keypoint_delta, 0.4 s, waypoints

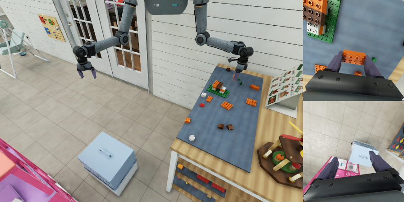R -520 691 1004, 0 100 0, 100 0 -6, 94. L 668 732 1024, 0 100 1, 49 -1 87, 63. Base. Camera 1698, -2 70 72, 100 2 0

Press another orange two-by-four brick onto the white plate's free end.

R500500500 L421491438501500486498499512 B500500500
